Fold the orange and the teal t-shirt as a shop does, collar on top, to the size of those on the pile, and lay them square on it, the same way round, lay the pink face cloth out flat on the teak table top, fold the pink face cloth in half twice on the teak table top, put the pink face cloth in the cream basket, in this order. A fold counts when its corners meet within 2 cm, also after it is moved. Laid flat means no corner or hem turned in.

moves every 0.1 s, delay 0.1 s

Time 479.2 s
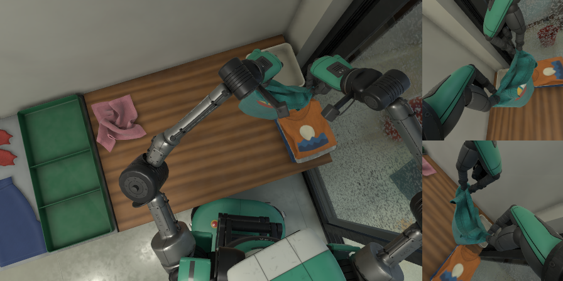C581 R568676313500600500447500585000t515537625i517551626m506545562r490543556l478541551e629662233 L536676315501600500433500426000t515465624i517451625m507455563r489457556l478458551e463673255

R512500504501497501500 L511499501501497500500
R513500505501496501500 L513499501502497501500
R514500505501496500500 L515499501502497501500
R515499506502495500500 L515500502502496501500
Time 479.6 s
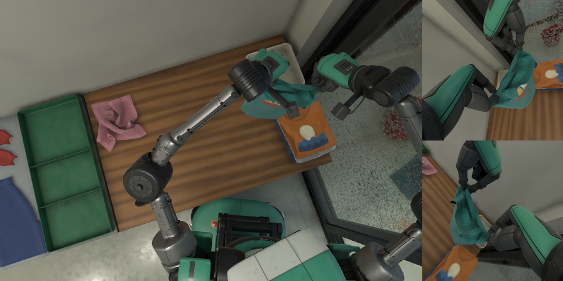C581 R572676315500600502443498582000t515537625i517551626m506545562r490543556l478541551e631663233 L541676316500600502436501423000t515465624i517451625m507455563r489457556l478458551e466672255

R516499507502495501500 L516500502502496500500
R517500507502494501500 L517500502502495500500
R518500507502494500500 L518500501502495501500
R519500507502494500500 L519500501502495501500
